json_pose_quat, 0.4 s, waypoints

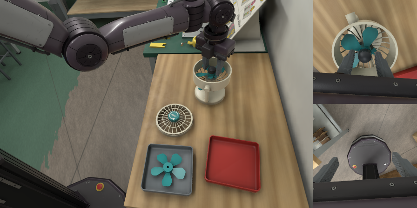R 375 22 935, 0 0 -100, 0 -100 0, 110. L 293 717 937, 1 0 -100, 99 -11 1, 41. Base. Camera 518 230 1436, -46 41 -79, 78 61 -14
{"right": {"position": [0.375, 0.022, 0.935], "rotation": [0.001, 1.000, 0.000, -0.001], "gripper": 0.110}, "left": {"position": [0.293, 0.717, 0.937], "rotation": [0.003, 0.746, 0.666, 0.002], "gripper": 0.041}, "base": [0.000, 0.000, 0.000]}

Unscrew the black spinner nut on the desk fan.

{"right": {"position": [0.375, 0.021, 0.935]}, "left": {"position": [0.293, 0.716, 0.936], "rotation": [0.001, 0.748, 0.664, 0.000], "gripper": 0.001}}
